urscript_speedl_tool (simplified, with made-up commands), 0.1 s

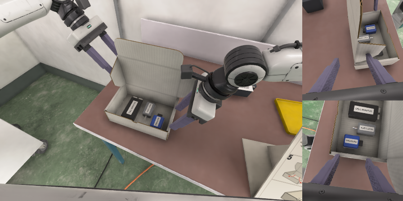R 89 410 236, -33 94 12, 34 0 94, 68. L -123 335 413, 58 79 -21, -35 0 -94, 70. Head 3 53. Camera 493, 0 80 60, 100 0 0

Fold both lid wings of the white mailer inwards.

right: speedl(in_tool([0.001, 0.000, 0.000, 0.00, 0.00, 0.00]), a=5)
right: rq_move(119)
left: speedl(in_tool([0.093, -0.012, 0.075, 0.06, 0.00, -0.04]), a=5)
left: rq_move(195)
set_head([0.00, 0.00])
